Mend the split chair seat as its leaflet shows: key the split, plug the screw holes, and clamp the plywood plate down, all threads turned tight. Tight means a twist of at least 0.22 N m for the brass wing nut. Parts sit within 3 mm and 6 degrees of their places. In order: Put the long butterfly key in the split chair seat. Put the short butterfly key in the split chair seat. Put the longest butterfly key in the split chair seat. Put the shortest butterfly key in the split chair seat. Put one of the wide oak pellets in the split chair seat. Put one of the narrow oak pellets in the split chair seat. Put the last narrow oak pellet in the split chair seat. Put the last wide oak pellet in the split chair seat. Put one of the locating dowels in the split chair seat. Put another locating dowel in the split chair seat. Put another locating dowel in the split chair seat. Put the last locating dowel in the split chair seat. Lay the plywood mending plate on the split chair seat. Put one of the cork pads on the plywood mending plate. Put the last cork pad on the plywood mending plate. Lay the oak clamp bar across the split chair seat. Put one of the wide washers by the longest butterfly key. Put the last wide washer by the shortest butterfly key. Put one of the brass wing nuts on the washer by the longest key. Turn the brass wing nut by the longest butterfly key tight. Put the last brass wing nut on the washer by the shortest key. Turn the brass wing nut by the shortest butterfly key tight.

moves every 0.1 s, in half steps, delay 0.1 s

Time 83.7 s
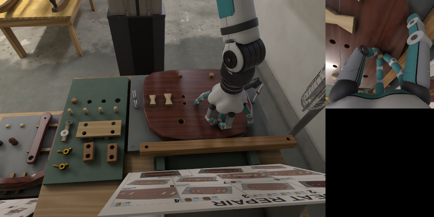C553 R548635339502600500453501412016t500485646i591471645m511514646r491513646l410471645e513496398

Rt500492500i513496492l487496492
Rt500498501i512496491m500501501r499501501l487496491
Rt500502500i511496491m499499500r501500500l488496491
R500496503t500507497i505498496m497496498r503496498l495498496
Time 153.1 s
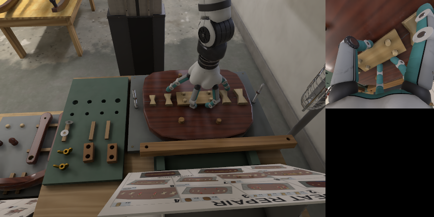C553 R535635362499600499505499400060t500462646i604466636m523530646r478531646l394466635e510483404

Ri504499497l497499497
Ri505498495m498491498l496499496
Ri504499496l496499497
Rt500508497i502499498m498493498r501494498l498499498
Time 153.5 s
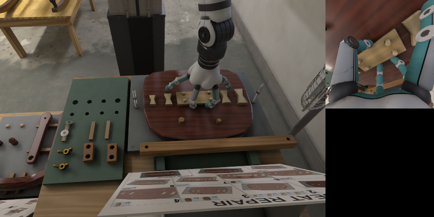C553 R535635362499600499505499400060t500461646i609465632m523530646r478531646l391464631e510483404

Rt500503499i500500501m499497499r500498499l501500501
Rt500499500i498501502m501500500r499500500l502501502
Rm501501500r499501500l502501502
hold
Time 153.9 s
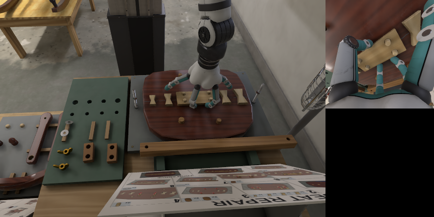C553 R535635362499600499505499400062t500460646i610464631m523530646r478531646l390464631e510483404

Rt500499500m501501500r499501500
Rt500497500m502502500r498502500
Rt500495500m503504500r497503500
Rm503504500r498502500
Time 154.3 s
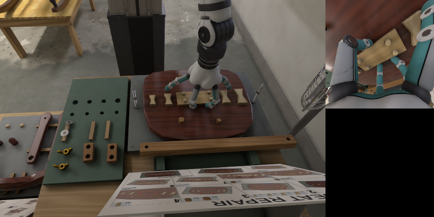C553 R535635362499600499505499400065t500459646i608465632m524532646r476533646l391465632e510483404

Rt500497500m503503500
Rt500498500m502502500
hold
hold
R498494501
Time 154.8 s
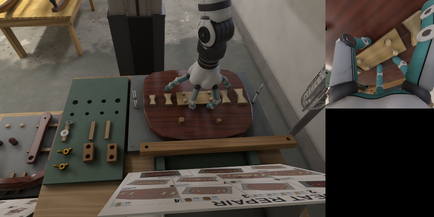C553 R535635362499600499505499400073t500454646i608465632m527535646r475535646l391465632e510483404

R498488501i504498497m500502501r499501501l496499497
R498480501t500504500i503499499m497498500r502498500l498499499
R498476504t500509498i499500501m494494498r504494498l501500501
R498476504t500499500i501500499m499500500r499501500l499500499
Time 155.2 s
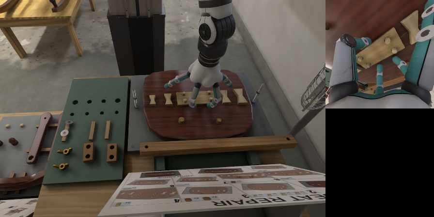C553 R535633362499600499505499400070t500456646i612464630m526535646r475534646l388464630e510481405

R498482501t500497501m502502501
hold
hold
Rm501501500
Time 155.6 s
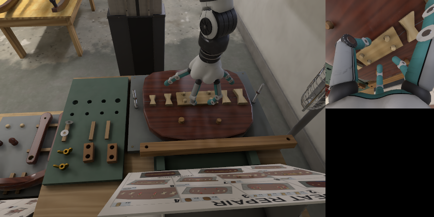C553 R535630362499600499505499400073t500455647i612464629m526536647r474536646l387464629e509479407

hold
R497494502t500501500m499499500r501499500
R493482500t500505500m497495500r503496500
R486470495t500508500m495493500r505494500
R464462485500494500500t500510500m493491500r506492500
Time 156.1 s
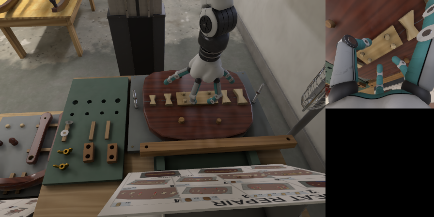C553 R534628362499600499505499400067t500458647i612464629m525533647r476534646l387464629e508478407

R440458472502486499500t500511500m493491500r506491500
R412462458502474499500t500502499m498498499r501499499l500500501
R395470448500458500500t500506498i498500502m496495498r503495499l501500502
R390480445500444500500t500503500i501500500m498498500r501498500l500500501
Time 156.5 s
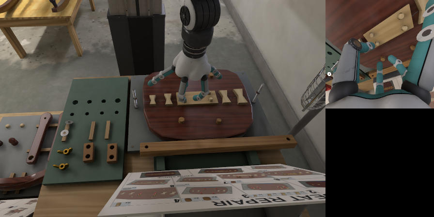C553 R520620354500600500520500402049t500468646i612464629m519526646r481527646l387463629e499472407

R390486442500436500500r502498501
R394492447498430501500t500499500m501500500r500501500
R399496450498428501500t500505498i498501502m497496498r503496498l502500501
R401498454498428501500t500501500i499500500m500499500r501498500l500500499
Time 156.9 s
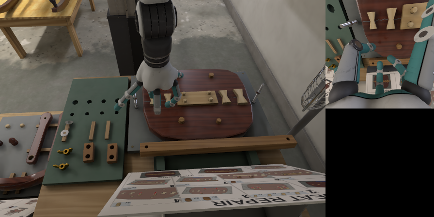C553 R497618342501600499563499423043t500471646i613464629m517523646r482525646l388464630e486472402

R403500453500428500500t500502500i499500501m499498500r501498500l500499500
R402504451500428500500t500506498i495501504m497495498r503495498l502501502
R398508449498428501500t500499501i501499499m500501501r500501501l499500500
R395516448498430501500r499501501
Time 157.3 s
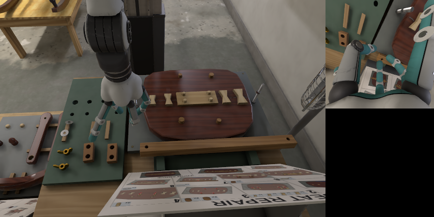C553 R476618331501600500594499466033t500476644i610464632m515519645r485521645l389464631e474477397

R394524447498436501500i503499497
R404536451498450501500
R419544461498462501500m501501500
R443548473498476501500
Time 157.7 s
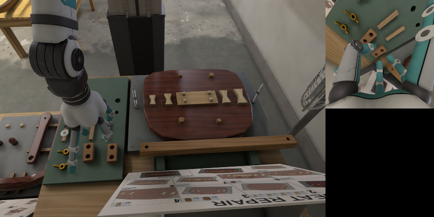C553 R454625319501600500600499509039t500472647i612463629m516522647r483522646l387463629e463488391

R464550485498486501500
R482542493
R493530498498498501500
R498514501
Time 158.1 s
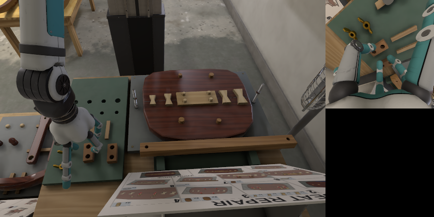C553 R447635316501600500598499518040t500472647i613463629m517523647r483522646l387463629e458499387

hold
hold
hold
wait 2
R501498502
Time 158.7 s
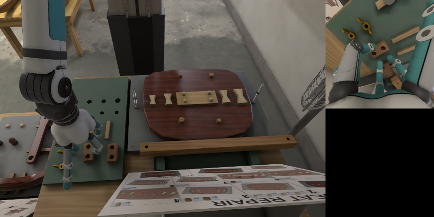C553 R447636316501600500598499518040t500472647i613463629m517523647r483522646l387463629e458500387

hold
hold
hold
R500508500
R502518499501502502500
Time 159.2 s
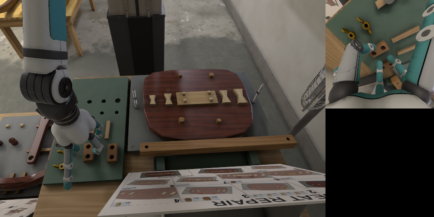C553 R447636316501600500598499518040t500472647i613463629m517523647r483522646l387463629e458500387

R502522499
R502522499
R500520500
R498512501
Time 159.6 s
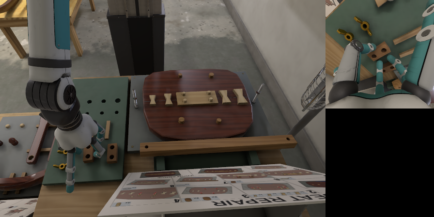C553 R448641315500600501598500518040t500472647i613463629m517523647r483522646l387463629e458505385

hold
R500500503
hold
hold
Rt500503500m498497500r502498500
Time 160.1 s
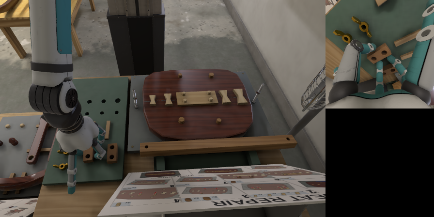C553 R448643315500600500598500518040t500472647i613463629m517523647r483522646l387463629e458506385

Rt500505500m497496500r503497500
Rt500505500m497496500
Rt500505500m497496500r502497500
Rt500505500m497496500r502496500
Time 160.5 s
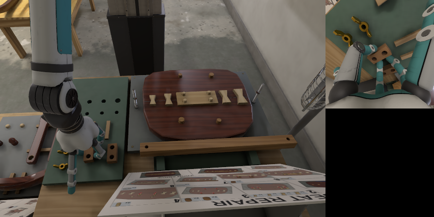C553 R448643315500600500598500518032t500477647i613463629m514520647r486520646l387463629e458506385

Rt500500499m500499500r502496500
Rt500503498i500500501m498497498r501498499
Rt500508496i496501503m496494496r503496497l503501503
Rt500513494i494502505m494492495r505494495l506502505
Ri492503507r504493496l506502505
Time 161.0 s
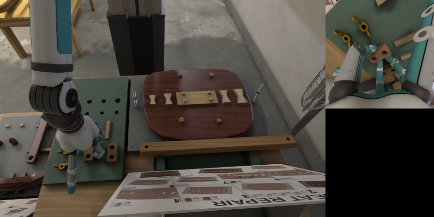C553 R448643315500600500598500518028t500478647i612463630m512518646r487518646l388464630e458506385

Ri495502504m497492497l506502505
Ri497501502m499491497r501492497l506502505
Ri498501501l506502505
Rl506502504
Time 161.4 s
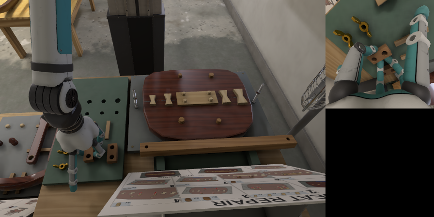C553 R448643315500600500598500518026t500479646i600467640m510518646r489518645l395466636e458506385

R498490501
R498474501
R505452504i504499497m500491496r500492497l504501503
R514432509m500490496l506502503
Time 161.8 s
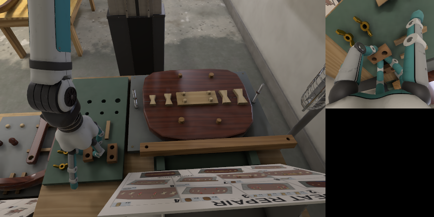C553 R448641315500600500598500518026t500479646i596469643m511518646r489518645l401468640e458505385

R527422517l503501502
R546426526500502500500
R568436534m500491497r499492498l501500500
R588446545500502500500l501500500
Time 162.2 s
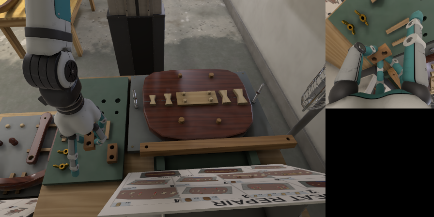C553 R454626318500600500599500517026t500479646i595469643m511517646r489518645l405469643e462491390

R601458552500504500500
R609470556r499491497l503501501
R612482557502504499500
R613490558502504499500m501490497l504501502
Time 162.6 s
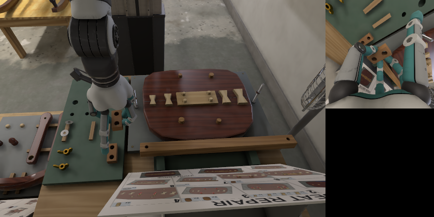C553 R475617329499600499599501515026t500479646i595469643m511517646r488518646l407470643e473477397

R614494560502504499500
R614496560502504499500
R614500560502504499500
R614502560502504499500
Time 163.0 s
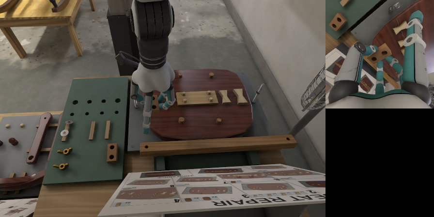C553 R500615341499600500599501511027t500478646i595469643m512517646r488518646l411471645e486472403

R613506558502504499500
R610510558500504497500
R603516556500504497500
R594522550
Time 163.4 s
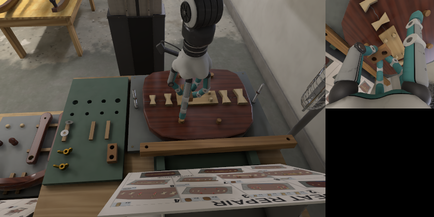C553 R525617354499600500600501508026t500478646i595469643m512517646r488518646l411471645e500471408

R577528540
R555534531
R534534519
R516528511
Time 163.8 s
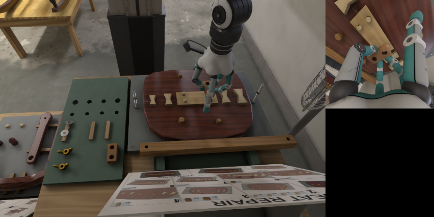C553 R542624363499600501600501507026t500478646i595469643m512517646r488517646l411471645e511476410

R505518506
hold
hold
hold
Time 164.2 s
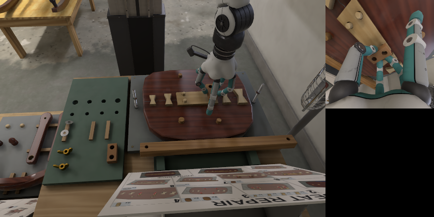C553 R545628364500600501600500507026t500478646i595469643m512517646r488517646l411471645e513479409

R498498501
R498500501500502500500
R497502500498502501500m501491497r498491497
R497504500497504500500
R498506501
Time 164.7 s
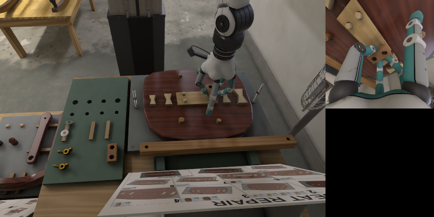C553 R545629364500600500600500506026t500478646i595469643m512517646r487517646l411471645e513480409

R497508502
R497508502
R497510502
R498510501
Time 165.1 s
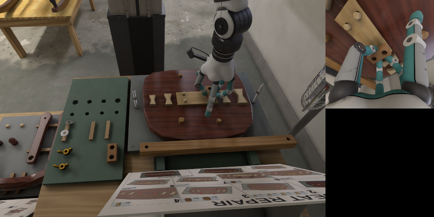C553 R545631364500600500600500505027t500478647i595469643m512517646r487517646l411471645e514481408

R498508501
R498504501
hold
hold
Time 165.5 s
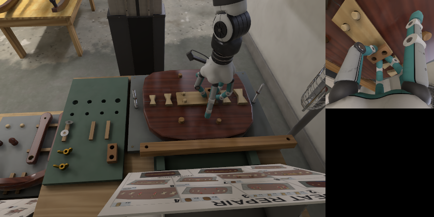C553 R545632364500600500600500505027t500478647i595469643m512517646r487517646l411471645e514482407

Rt500507497i503499498m501495498r500496498
Rt500501500i501500500m500499500r500499500
Rt500499500m500501500r499500500
Rm501500500r499500500
Rt500499499m501501500r498501500
Ri499500501m502501500
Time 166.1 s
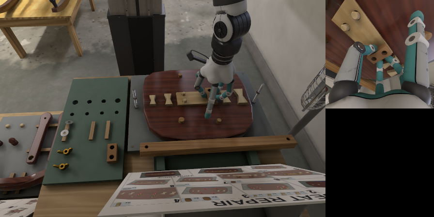C553 R545633364500600500600500505029t500476647i595470643m512518647r487518646l411471645e514482407

Rt500496500i503499498m504505500r496504500l496499498
Rt500496500i509497494r497505500l487496492
Ri510496493r498504501l482494489
Ri513495490r500502501l485495490
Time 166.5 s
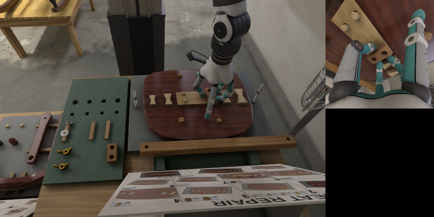C553 R545633364500600500600500505039t500472647i599468641m516522647r483522646l403468641e514482407

Rl489497492
Ri507498493
R498490501i505499496
R497474502l497499497
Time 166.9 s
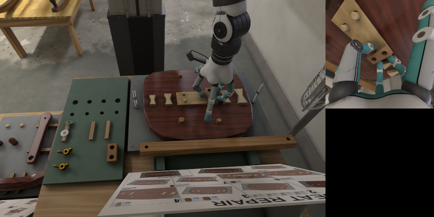C553 R545633364500600500600500505041t500472647i610464632m517523647r483523647l390464632e514482407

R492456499i502499498
R480438493498504501500
R455436483500516500500
R425446469500536500500
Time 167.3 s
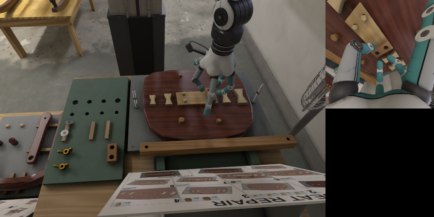C553 R542622363500600499600500502041t500472647i612463629m517523647r484523647l387464629e511476410

R407462462500554500500
R411476464500566500500
R423486470500570500500
R431490471500572500500
